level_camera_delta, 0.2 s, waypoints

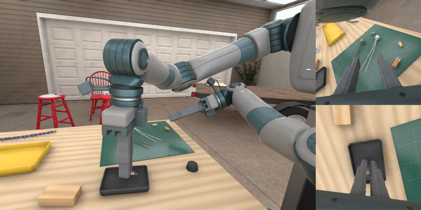R -70 249 319, -3 100 1, 16 0 99, 8. L 65 205 578, -91 41 1, 18 36 92, 40. Camera 282, 1 26 97, 100 -3 0

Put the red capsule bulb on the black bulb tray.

R500515500500500500492 L500500500
